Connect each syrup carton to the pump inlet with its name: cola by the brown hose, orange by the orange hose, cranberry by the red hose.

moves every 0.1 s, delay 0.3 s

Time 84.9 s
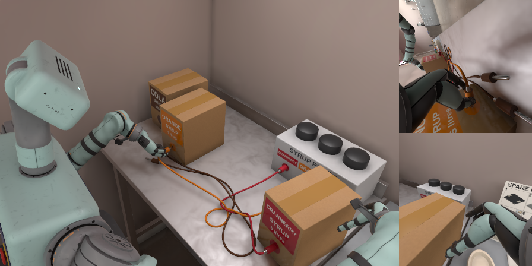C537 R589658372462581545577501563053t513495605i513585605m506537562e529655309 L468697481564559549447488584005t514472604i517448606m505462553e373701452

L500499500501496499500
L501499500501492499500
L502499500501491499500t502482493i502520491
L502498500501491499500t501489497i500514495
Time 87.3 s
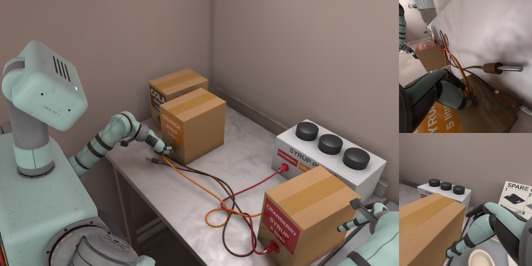C537 R589658372463581545577500563053t513495605i513585605m506537562e529655309 L473697485557558558435488575004t518472604i514450605m505462553e380703450

L495498497
L494498496
L494498496t502469485i506530484
Lt504467482i507532481
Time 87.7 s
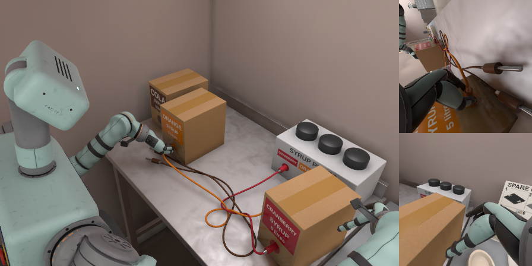C537 R590658372462581545577501563053t513495605i513585605m506537562e529655309 L473697485557558558435488575004t517472604i514450605m505462553e379703450

hold
hold
hold
R497513499500502499500 Lt502482493i503518493
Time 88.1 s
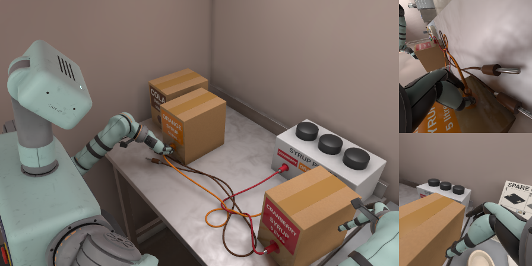C537 R590658373462581545577501563053t513495605i513585605m506537562e529655309 L473698485557558559435488575004t514472604i513449605m505462553e378703449

R496529499500504499500 Lt500501500i500501500
R496535499500505499500 Li500499500
R496533499500505499500 Lt500501500i500499500
R495526502 Lt500501499i500499499
R495517505500501500500 Lt500502499i500498499
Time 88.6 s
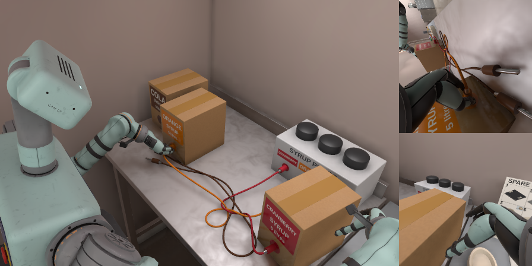C537 R589665373464581546579500561053t513495605i513585605m506537562e527660307 L472698485557558559435488575005t514473604i513448606m505462553e378703449

R497508505 Lt500508499i500492499m500501503
Lt499509500i500491500
Lt499506500i500494500m500502506
Lt499503501m500501506
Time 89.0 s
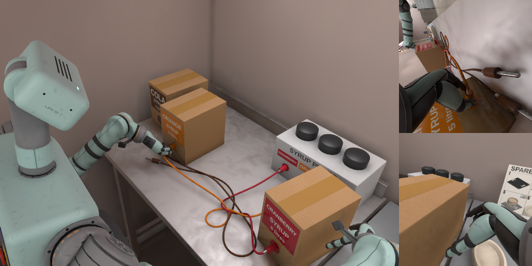C537 R588677373467581548582500557053t513495605i513585605m506537562e523668306 L472697484557558559435488575009t514475604i513446605m505462553e378703449

Lm500500505
Lm500499504
R499498499 Lt500499500
hold
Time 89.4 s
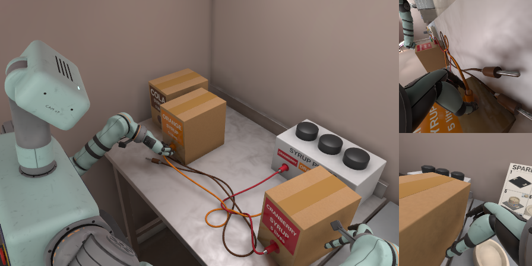C537 R588678374467582548582500557053t513495605i513585605m506537562e523668306 L472697484557558559435488575019t513483604i513438605m505464558e378703449

hold
hold
R496499504
R493499508
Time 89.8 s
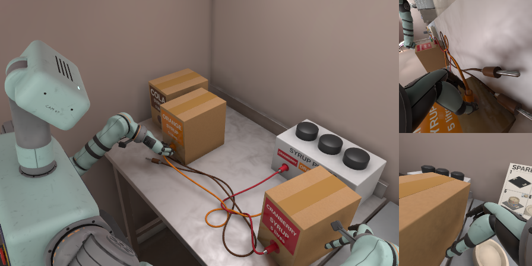C537 R588678374467582548582500557053t513495605i513585605m506537562e523668306 L472697484557558559435488575020t513483605i513438605m505463562e378703449

R490498510
R488498512
R486498515
R483498520e498508508
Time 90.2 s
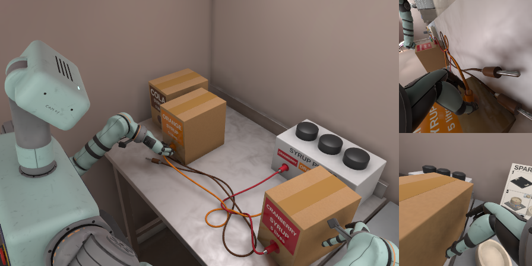C537 R586678376467582548582500557053t513495605i513585605m506537562e523669306 L472697484557558559435488575020t513483605i513438605m505463562e378703449

R480499526 Le503502498
R476498531t503506502i505490504m500500499
R473498534t507515503i505479506m500500497
R471498534t510525503i505468506
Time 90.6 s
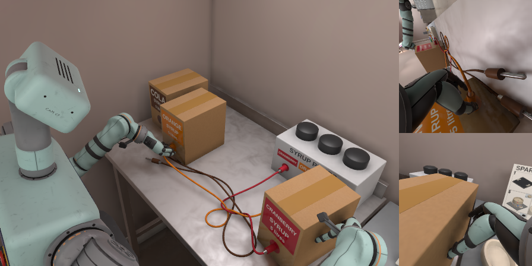C537 R582678379469582548584500554056t508495604i508590603m506537562e522671306 L473697483557558559435487575020t513483605i513438605m505463562e378703449

R471498532t513528503i505463506m500500497
R472499530t514526502m500500497
R474499529t514514501i505472503
R476500527t512500501i504484501m500500497
